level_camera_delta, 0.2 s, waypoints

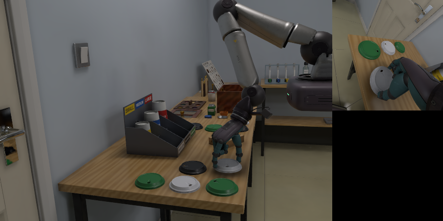R 181 396 927, 0 100 0, -93 0 -38, 51, tips 15 1 125, 15 91 125, 6 44 69, -10 40 61, -21 39 56. Base. Camera 427, -1 22 97, 100 5 0

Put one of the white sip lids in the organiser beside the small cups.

R480471521500499500485t500506500i501495500m500500497r500501498l500501499 B500500500
